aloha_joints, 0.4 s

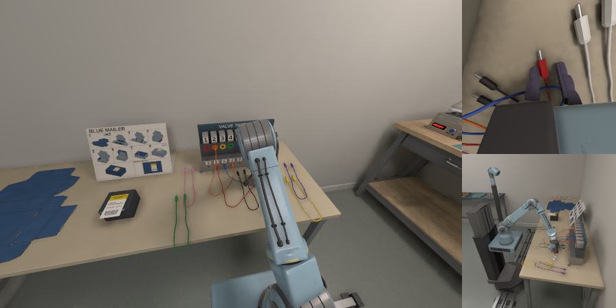R joints -10 46 -20 106 -17 12 53, 624 -98 15, 32 -30 -90, -70 -71 -1, 25. Torso joints 470. Base. Camera 25 170 671, 78 -14 -61, -17 -99 0
[-0.166, 0.795, -0.347, 1.848, -0.303, 0.217, 0.920, 0.35, 0.470, 0.000, 0.000, 0.000]

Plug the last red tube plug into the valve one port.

[-0.165, 0.798, -0.345, 1.845, -0.304, 0.222, 0.918, 0.00, 0.470, 0.000, 0.000, 0.000]
